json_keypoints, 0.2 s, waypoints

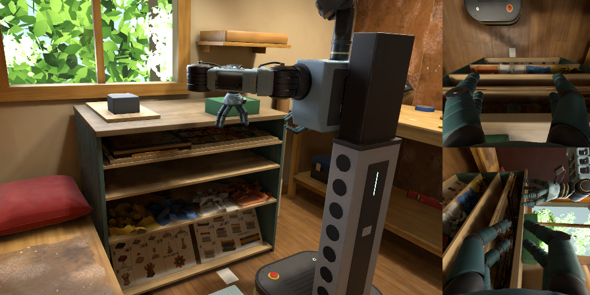R 371 -88 848, 50 85 -14, 7 12 99, 21, tips 19 -18 131, 19 19 131, -19 19 131, -19 -19 131. L 446 169 854, 0 0 -100, 2 100 0, 112, tips 18 66 131, 19 -66 131, -19 -66 131, -19 66 131. Base. Camera -752 958 1180, 81 -50 -29, -51 -86 4
{"right": {"points": [310.7, -190.2, 865.1, 369.2, -90.2, 827.9, 372.1, -85.1, 868.7], "thumb": [18.5, -18.5, 130.8], "index": [18.6, 18.9, 131.1], "middle": [-18.6, 18.8, 131.0], "ring": [-18.6, -18.6, 130.9]}, "left": {"points": [445.6, 168.5, 974.0, 447.2, 234.4, 854.1, 444.8, 102.7, 854.0], "thumb": [18.4, 65.6, 131.1], "index": [18.6, -66.0, 130.7], "middle": [-18.6, -66.0, 131.1], "ring": [-18.6, 66.5, 131.0]}, "base": [0.0, 0.0, 0.000]}

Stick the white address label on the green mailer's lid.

{"right": {"points": [310.2, -189.7, 834.6, 368.9, -89.8, 797.1, 371.8, -84.7, 838.4], "thumb": [18.5, -18.7, 130.9], "index": [18.6, 19.5, 131.1], "middle": [-18.6, 19.1, 131.5], "ring": [-18.6, -18.7, 130.7]}, "left": {"points": [445.4, 169.0, 943.5, 446.9, 234.7, 823.5, 444.5, 103.3, 823.6], "thumb": [18.4, 65.8, 131.1], "index": [18.6, -65.0, 130.9], "middle": [-18.6, -65.5, 131.3], "ring": [-18.6, 65.7, 131.3]}}
